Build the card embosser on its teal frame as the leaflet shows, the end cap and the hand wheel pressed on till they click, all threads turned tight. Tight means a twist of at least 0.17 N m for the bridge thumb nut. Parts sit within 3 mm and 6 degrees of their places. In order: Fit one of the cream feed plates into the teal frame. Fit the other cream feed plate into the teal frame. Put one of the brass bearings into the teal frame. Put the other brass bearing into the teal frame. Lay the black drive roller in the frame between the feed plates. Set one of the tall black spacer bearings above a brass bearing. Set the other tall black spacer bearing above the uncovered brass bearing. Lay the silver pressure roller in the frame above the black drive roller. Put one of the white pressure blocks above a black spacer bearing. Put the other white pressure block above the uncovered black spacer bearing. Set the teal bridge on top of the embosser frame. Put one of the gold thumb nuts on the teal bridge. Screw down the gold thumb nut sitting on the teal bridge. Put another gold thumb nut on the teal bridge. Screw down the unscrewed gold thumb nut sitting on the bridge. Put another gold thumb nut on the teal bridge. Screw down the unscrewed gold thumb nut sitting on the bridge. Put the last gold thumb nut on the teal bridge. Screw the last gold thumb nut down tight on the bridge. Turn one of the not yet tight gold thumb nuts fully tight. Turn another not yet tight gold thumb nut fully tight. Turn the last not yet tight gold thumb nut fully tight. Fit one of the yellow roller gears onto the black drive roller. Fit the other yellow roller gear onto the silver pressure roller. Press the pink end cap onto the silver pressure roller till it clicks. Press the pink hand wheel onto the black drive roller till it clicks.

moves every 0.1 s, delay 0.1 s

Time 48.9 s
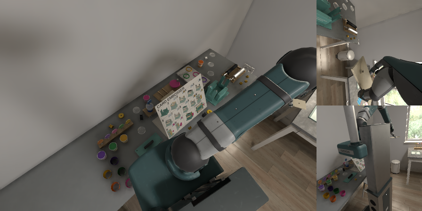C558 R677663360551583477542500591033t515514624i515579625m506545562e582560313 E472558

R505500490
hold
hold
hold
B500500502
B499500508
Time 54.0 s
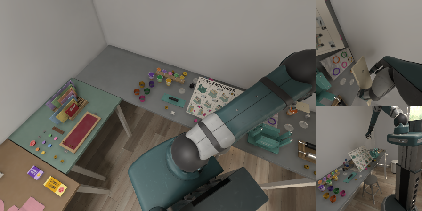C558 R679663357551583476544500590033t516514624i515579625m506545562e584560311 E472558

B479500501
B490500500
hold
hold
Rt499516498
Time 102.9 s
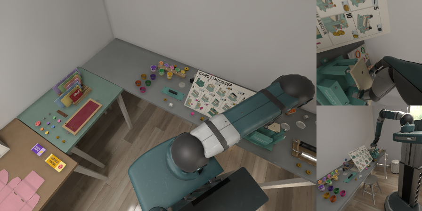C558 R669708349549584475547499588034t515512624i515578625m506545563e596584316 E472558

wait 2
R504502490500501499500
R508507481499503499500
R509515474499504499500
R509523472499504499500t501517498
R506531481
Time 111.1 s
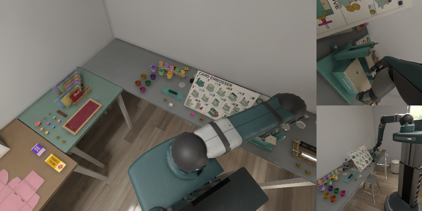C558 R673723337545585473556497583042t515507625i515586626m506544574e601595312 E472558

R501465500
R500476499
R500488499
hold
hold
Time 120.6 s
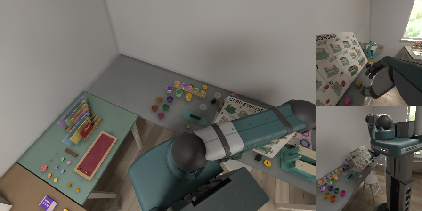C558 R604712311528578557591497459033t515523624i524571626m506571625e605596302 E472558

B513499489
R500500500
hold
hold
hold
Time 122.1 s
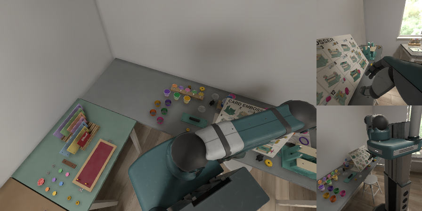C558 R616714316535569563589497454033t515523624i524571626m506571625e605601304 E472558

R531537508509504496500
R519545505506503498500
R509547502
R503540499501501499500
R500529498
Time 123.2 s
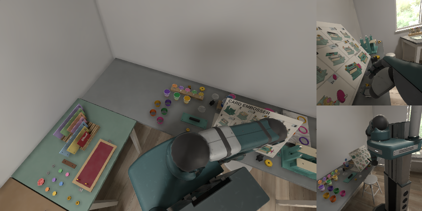C558 R628741320543558569586498449033t515523624i524571626m506571625e604628303 E472558

hold
R500508500
R500515500
R500517500
R500514500
R500508500
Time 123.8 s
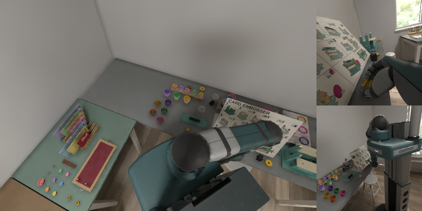C558 R628747320543558569586498449033t515523624i524571626m506571625e603634303 E472558

hold
hold
Rt500504500i500495500m500495500
hold
Rt500504500
Rt500504499i500498499m500498499
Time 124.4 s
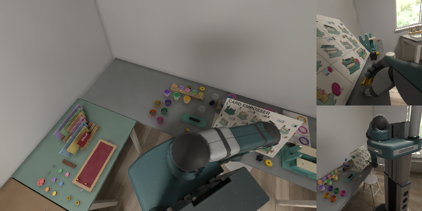C558 R628748320543558569586498449026t515526624i524567626m506568625e603635303 E472558

Rt500505499i500497499m500498499
R500500500m500498499
hold
Rt500501500
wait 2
R500500500496498502500
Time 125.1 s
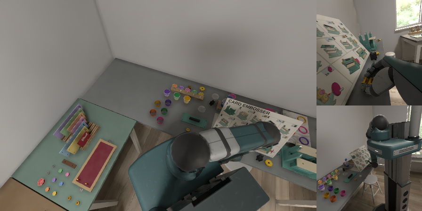C558 R628748320543558569586498449019t515530624i524564625m506565624e603635303 E472558

R501499501492496504500
R501499501487494506500
R502499502484491508500
R502498502483490508500
R501498502484489507500
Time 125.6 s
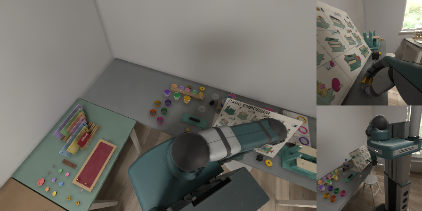C558 R628748320532573561590497457019t515530624i524564625m507564624e604627304 E472558

R501499502488491504500
R501499501493494503500
R500499501498498501500
R500500500502502499500
R499501499507506497500
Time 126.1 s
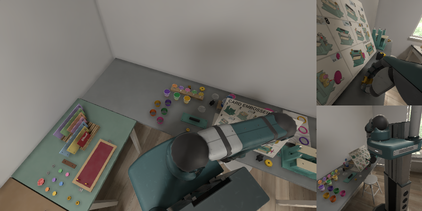C558 R628748320519584550595497469019t515530624i524564625m506565624e605619304 E472558

R499501499511508496500
R499501499508506497500
R500501499503502499500
hold
R499500500
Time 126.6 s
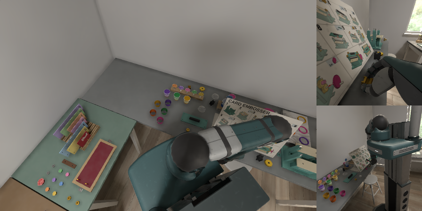C558 R628748320527577557592497461019t515530624i524564625m507564624e605624304 E472558

Rt501503499i500498500m500499500
R500500500t501508498i499496499m500496499
Rt501512497i499494499m499494499
Rt501509498i499495499m499496499
hold
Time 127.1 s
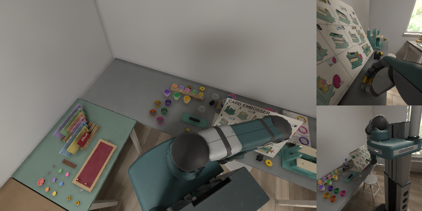C558 R628748320527577557592497461016t515532623i523563625m506563624e605624304 E472558

hold
R500488500
R500475500i500495499m500496499
R500467500
R500465500t501510498
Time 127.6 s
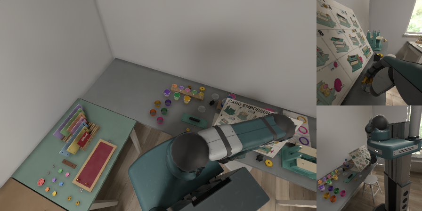C558 R628743320527578557592497461016t515531624i523563625m506563624e605619304 E472558

R501464501t501511497i499494498m500495498
R502464503t501513496i499493498m500494498
R505464505
R508466508500499500500t501514496i499492498m500493498
R511468511500498500500
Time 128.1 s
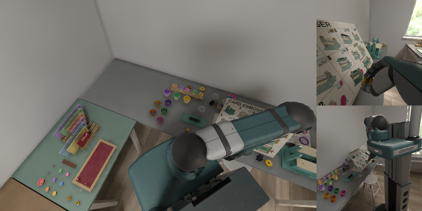C558 R629724321527577557592497461016t515532624i524562625m507563625e605600304 E472558

R514470514500498501500
R517473517500498501500
R519477519500498500500
R522480521501497500500
R522482522
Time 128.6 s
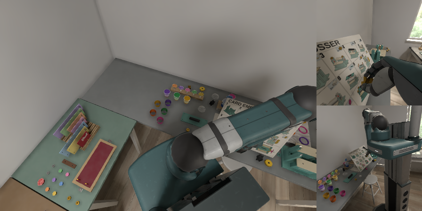C558 R638708329524577559594498465016t515531624i524562625m507563625e599581307 E472558

R519484520500498501500
R516487516500498501500
R508493509
R503497503
hold
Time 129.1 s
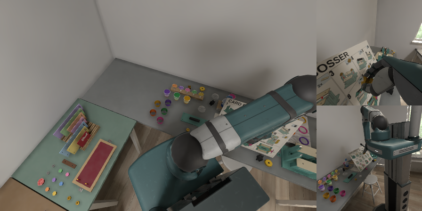C558 R646702337521578560595500468016t515531624i524562625m507563625e596576308 E472558

hold
hold
B494500505
B483500515
B471499527
R501500498 B460499537
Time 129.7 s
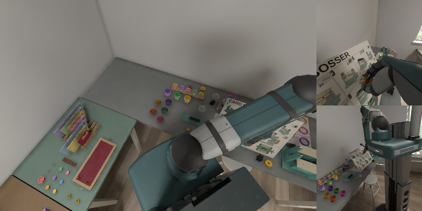C558 R647702336521578559595499468016t515531624i524562625m507563625e596576307 E472558

Rt503515495m499493497 B451498544
B443497551
R500499500 B438497557
B434497558
B434496559
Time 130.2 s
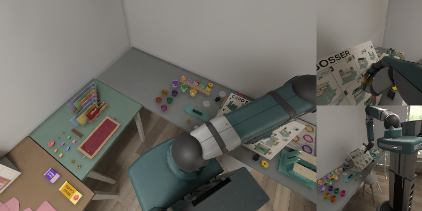C558 R646702337521577560595499468016t516532624i524562625m506563625e596576308 E472558

B434496560
B438497556
B444497549
B452498544
B462498534
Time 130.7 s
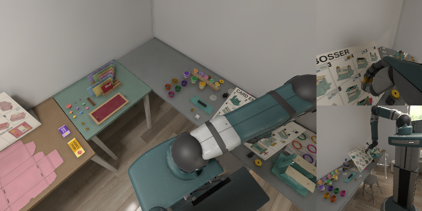C558 R646702338521577560595500468015t516532624i524562625m506563625e595576309 E472558

Rt501514496 B473499524
R499500501 B485499513
R500500500 B495499501
B502499489
B504499476
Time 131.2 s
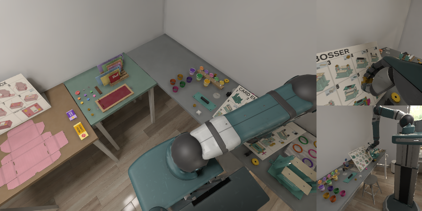C558 R646702337521577560595500468016t515531624i524562625m506563625e596576308 E472558

B506499463
B507499451
R500500499 B508499441
B509499433
B510499427
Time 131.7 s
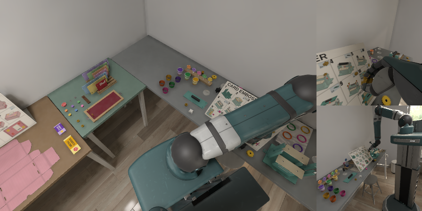C558 R646702337521577560595500468016t515531624i524562625m506563625e596576308 E472558

B511499425
R500499499 B510499424
B510499427
B509499432
R501500500 B508499440
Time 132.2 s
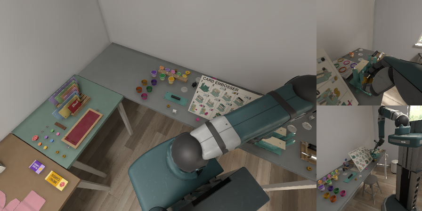C558 R646702337521578560595499467016t515531624i524562625m506563625e596576307 E472558

R500500501 B506499450
B505499461
B503499474
B501499487
R499500501
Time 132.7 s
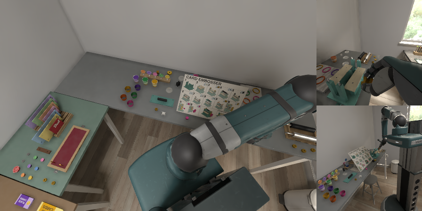C558 R646702337521578560595500468016t515531624i524562625m506563625e596576308 E472558

hold
hold
R508500505 B500500500
R517499510500499500500
R527499516
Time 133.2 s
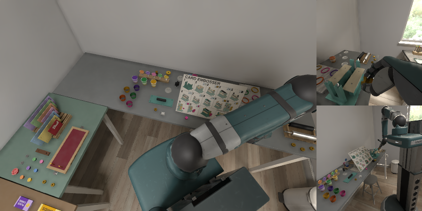C558 R648702339521577560595500468016t515531624i524562625m506563625e596577309 E472558

R534499520500499500500
R535499521500499500500
R532499519500499500500
R523499514
R514499509
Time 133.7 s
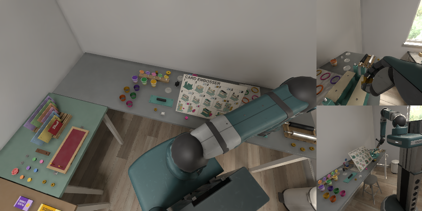C558 R665702349519577560595500470016t515531624i524562625m506563625e597581311 E472558

R506499504
R502499500500500499500
hold
hold
hold
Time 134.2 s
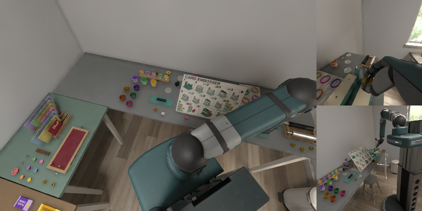C558 R667702350519577561595499470016t515531624i524562625m506563625e597582311 E472558

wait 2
R506487503
R514478506
R528485511
R540499515
R547508518499500501500
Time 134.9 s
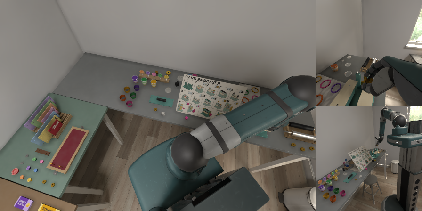C558 R674696353519577561595499470016t515531624i524562625m506563625e597580311 E472558

R546512517
R535520512
R523529507
R512530502
R504524500
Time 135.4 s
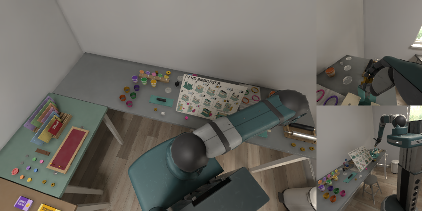C558 R694707361518578560596500470016t515531624i524562625m506563625e602603313 E472558

R500513499
hold
hold
R500500499
hold
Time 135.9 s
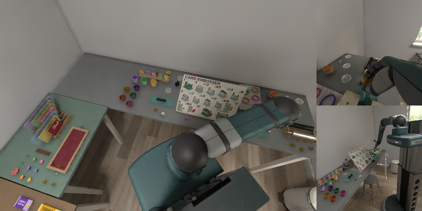C558 R694711361519578560595500470016t515531624i524562625m506563625e602607313 E472558

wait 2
R500502499
R501504499501501500500
R501505500
R500504500
R500503500
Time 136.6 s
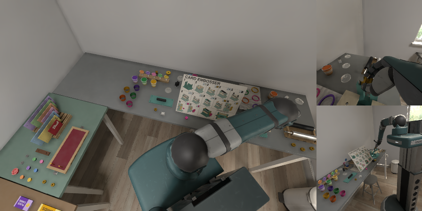C558 R695713361519577560595500469016t515531624i524562625m506563625e602608313 E472558

hold
hold
hold
R500507500
R500515500
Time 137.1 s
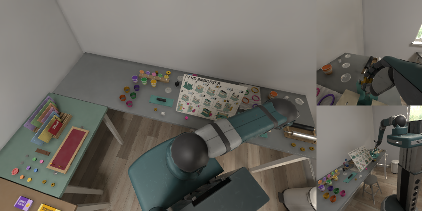C558 R695714361519577560595500469016t516531624i524562625m506562625e602609313 E472558

R500520500
R500520500
R500519500
R500520500
R500520500
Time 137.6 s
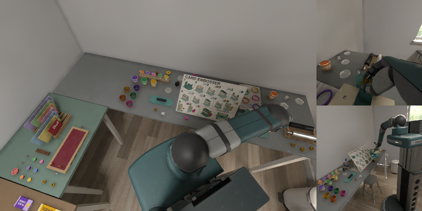C558 R695723361519577560595500469016t515531624i524562625m506562625e602619313 E472558

R500520500
R500517499
R500514499
R500508500
hold
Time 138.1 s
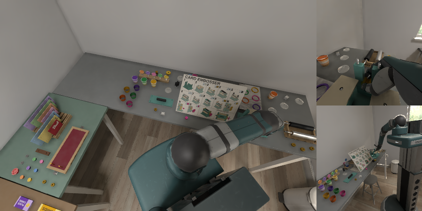C558 R694733361519577560595500469016t515531624i524562625m506562625e601630312 E472558

hold
Rt501511497i499494498m500496499
Rt500504499i500498499m500499499
Rt500499500i500501500m500501500
R500500500t500497500i500503500m500503500
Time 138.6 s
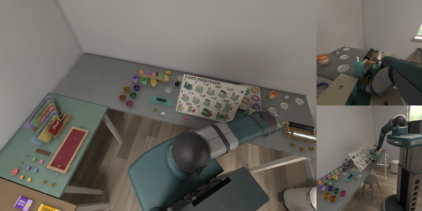C558 R695734361519577560595500469017t515530624i524562625m506563625e601631312 E472558

Rt500495500i500505500m500505500
Rt500493500i500508500m500507500
Rt500493500i500506500m500505500
Ri500503500
Rt499497500
